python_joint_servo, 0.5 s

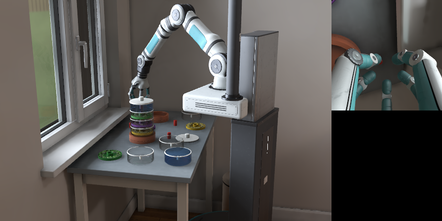R joints 16 45 90 1 26 26, 703 -188 129, 30 -8 -95, 70 -66 28, 41, tips 0 -29 146, 27 -9 146, 17 23 146, -17 23 146, -27 -9 146. Torso joints 662. Base. Camera -721 1758 713, 51 -82 -26, -85 -53 -1
arm.servo_j([0.287, 0.792, 1.571, 0.010, 0.461, 0.446])
arm.gripper.move(0.041)
arm.move_thumb(0.000, -0.029, 0.146)
arm.move_index(0.027, -0.009, 0.146)
arm.move_middle(0.017, 0.023, 0.146)
arm.move_ring(-0.017, 0.023, 0.146)
arm.move_little(-0.027, -0.009, 0.146)
torso.move(0.662)
base.move(0.000, 0.000, 0.000)

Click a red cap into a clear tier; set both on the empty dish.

arm.servo_j([0.346, 1.140, 1.023, 0.003, 0.949, 0.474])
arm.move_thumb(0.000, -0.028, 0.146)
arm.move_index(0.027, -0.009, 0.147)
arm.move_little(-0.027, -0.009, 0.147)
